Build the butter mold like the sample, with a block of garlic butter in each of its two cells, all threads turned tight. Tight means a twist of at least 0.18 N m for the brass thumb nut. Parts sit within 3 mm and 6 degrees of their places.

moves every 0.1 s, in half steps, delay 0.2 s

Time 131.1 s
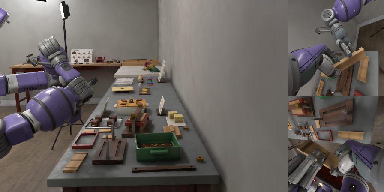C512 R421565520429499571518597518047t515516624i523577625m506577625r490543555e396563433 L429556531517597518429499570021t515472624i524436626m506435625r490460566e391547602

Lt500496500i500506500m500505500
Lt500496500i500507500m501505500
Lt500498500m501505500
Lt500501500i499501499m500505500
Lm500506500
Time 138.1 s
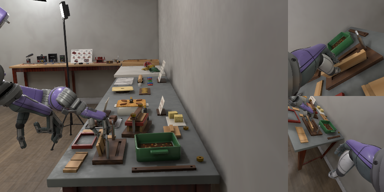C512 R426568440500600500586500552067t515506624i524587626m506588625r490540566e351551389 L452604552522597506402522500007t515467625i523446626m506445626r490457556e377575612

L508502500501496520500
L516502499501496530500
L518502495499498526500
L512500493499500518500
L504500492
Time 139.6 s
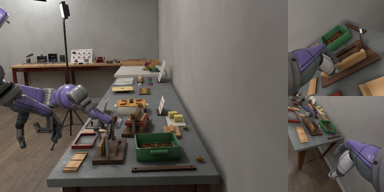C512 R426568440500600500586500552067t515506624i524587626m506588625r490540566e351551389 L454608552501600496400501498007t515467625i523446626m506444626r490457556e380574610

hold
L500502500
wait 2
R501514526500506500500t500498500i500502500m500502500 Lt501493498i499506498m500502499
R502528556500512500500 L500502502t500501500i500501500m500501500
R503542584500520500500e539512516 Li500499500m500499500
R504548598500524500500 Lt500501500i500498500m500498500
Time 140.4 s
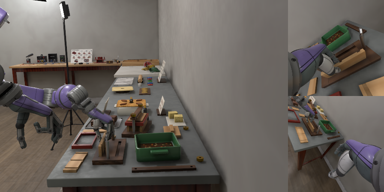C512 R426568441500600500586500551067t515506624i524587626m506588625r490540566e351552389 L454608552501600496400501498008t515468625i523446626m507444626r490457556e380574610

R504550602500524500500 L500498500t500501500i500497500m500497500
R504550602500524500500 L500490500t500502500i500497500m500497500
R504552602500524500500 L500470500t500507499i499489499m500491499r500501504
R504552602500524500500 L498450504500502500500t500506500i500490499m500492500r500501505
R504554604500526500500 L481430523502512500500t500503500i500493499r500501506
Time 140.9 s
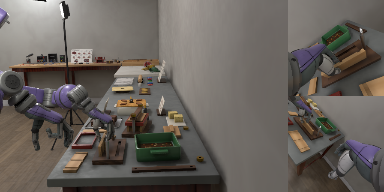C512 R427580465500600500594500533070t515504624i524589626m506589625r490540566e366557397 L454607552501600496400501498013t515470625i523443627m507442626r490457556e380574610

R504552602500526500500e577532585 L460422546502526500500t500498500r500501505
R502552606500524500500e572530595 L443416568502536500500m500499500r500501505
R502550604500524500500 L435420575502540500500
R504552602500524500500 L433422577502542500500
R504552596500524498500 L435422575502542500500
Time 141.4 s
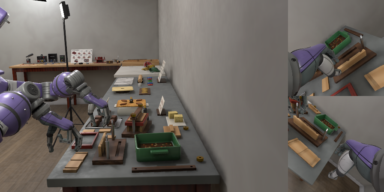C512 R428594492500600500599500511070t515504624i524589626m506589625r490540566e387566418 L447590560501600497401501513025t515473625i523434625m507434626r490459564e374565619

R501548568500516498500 L439430570502538502500
R500544538500510500500 L443436564502534502500
R501532514 L458452546502526500500
R500522504 L475468529502518500500
R500510500 L487486515
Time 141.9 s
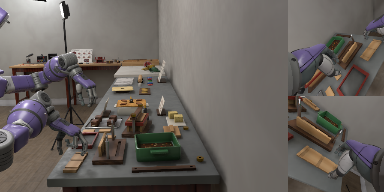C512 R428606512500600499600500494070t515504624i524589626m506589625r490540566e395575440 L430572578500600499411500545024t515473624i523434625m507433626r490459565e355555631

L496494506
hold
hold
hold
R500522498e496504492
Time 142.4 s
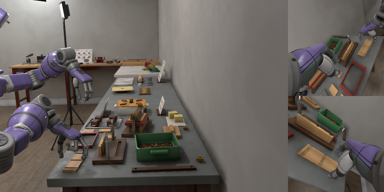C512 R428609513499600500600500494070t515504624i524589626m506589625r490540566e395576440 L427568582500600500415500552024t515473624i523434625m507433626r490459565e352553633

R500542498502500498500e490514490
R500546498
R500532500
R500520500
R500512500
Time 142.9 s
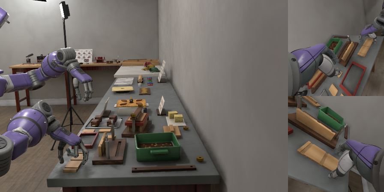C512 R428615512500600500600500494070t515504624i524589626m506589625r490540566e394578439 L427568582500600500415500552024t515473624i523434625m507433626r490459565e352553633

R500506500
hold
Rt500503500i500498500m500497500
Rt500505500i500496500m500495500
Ri500496500
Rt500505500i500496500m500495500
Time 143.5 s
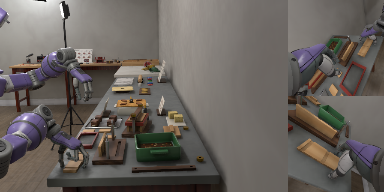C512 R428619512501600500600499494070t515504624i524589626m506589625r490540566e393580439 L427568582500600500415500552024t515473624i523434625m507433626r490459565e352553633

Rt500504500i500496500m500495500
Rt500504500i500495500m500495500
Rt500504500i500495500m500495500
Rt500504500i500495500m500495500
Rt500504500i500495500m500495500
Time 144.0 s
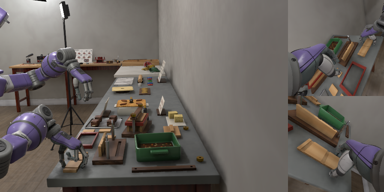C512 R428619512500600500600500494057t515510624i524582626m506583625r490540566e393580439 L427568582500600500415500552024t515473624i523434625m507433626r490459565e352553633

Rt500504500i500495500m500495500
Rt500499500i500499500m500495500
Rm500495500
Rt501508499i500496499m500497499r500500499
Rt501518498i499492499m500495499r500500497
Rt502525496i499489498m500492497
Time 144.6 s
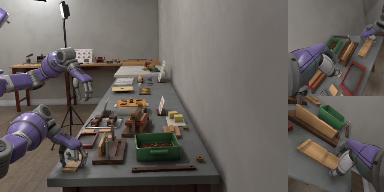C512 R428618512500600501600500494051t515511624i524577626m506576625r490540566e393580439 L427568582500600500415500552024t515473624i523434625m507433626r490459565e352553633

Rr500500497
Ri499488498m500489497r500500497
hold
Rr500500497
R500496500 L500498500t500502500i500498500m500498500
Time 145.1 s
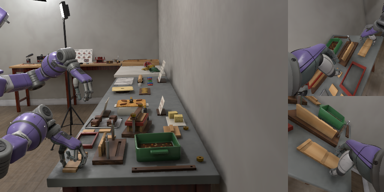C512 R428619512500600501600500494047t515514624i524576625m506576625r490541562e393580439 L427568582500600500415500552024t515473624i523434625m507433626r490459565e352553633

R500468500500496496500t501523496i499488498r500501497 L500490490496494502500
R498434500500492488500 L503480478494486506500
R496406500499480472500e511456480 L503472466490478508500
R492396500498468456500t502523496r500501498e505448466 L504466460488474507500
R492394498496460448500e498450456 L504464458488474509500
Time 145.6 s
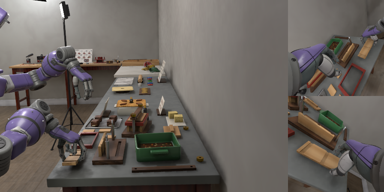C512 R428610512506600501600494498047t515514624i524576625m507576625r490541558e394578438 L427565579498600497412499547028t515474625i523432625m507432626r490459565e354553632

R492394498498460446500e492454450 L504466458488474509500
R492396498498460448500e484458445 L504470456488474509500e539488480
R492398498498460448500e476460441 L504470456488474507500
R494396496498460446500e467462435 L504474454488474507500
R496404494498460446500e457470428 L504482452488474509500
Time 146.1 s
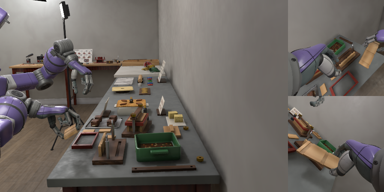C512 R428582512549587509581451531047t514514624i524576625m507576625r490542556e393565427 L428556568492598484403496525028t515475625i523432625m507431626r490459565e365551627

R507412484498458446500 L504484448488474509500
R517428471498458446500 L504490446488472509500
R536456447500460446500 L502494446488474509500
R549480430500462448500 L504496446488474509500
R545502432500468460500 L504500444488474509500
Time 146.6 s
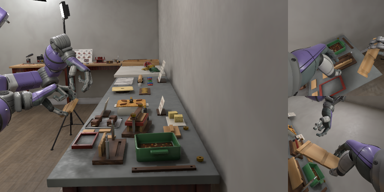C512 R430558509577555531534423554047t514514624i524576625m507576625r490542556e380558408 L429552554490595471400490502028t515475625i523432625m507431626r490459565e374548621

R532510451497478474500 L504502444488472509500
R517510477499488486500 L504502446488472507500
R508504492 L502500446488472507500
L502500444488474509500
R500498500 L502500444488474509500e530492463
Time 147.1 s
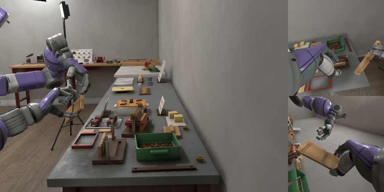C512 R439557498581535547501419559047t514514624i524576625m507576625r490542556e362567397 L430552541491591459403482482028t515475625i523432625m507431626r490459565e383547612

L504502444488474509500e523482469
Rt503524496m499490498r499501500 L504502444488474507500e519474471
L502500450488476507500e519482469
L502502454488478507500e519490467
L501502468492484506500e513490477
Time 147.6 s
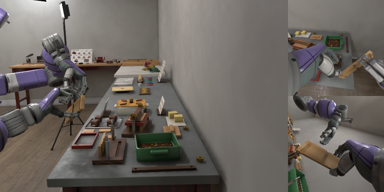C512 R439557497581534547500419558047t515514624i524576625m506576625r490543556e362568397 L431552525496585447413471461028t515475625i523432625m507431626r490459565e390544603

L501500478496488502500e507486486
L500500490498494500500e502492494
Le500498500
hold
hold
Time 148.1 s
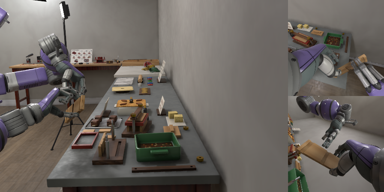C512 R439557497581534547501419558047t515514624i524576625m506576625r489543556e362568397 L432552519500582442418466453028t515475625i523432625m507431626r490459565e393541598

hold
hold
L500498500
hold
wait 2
L503524482498504500500
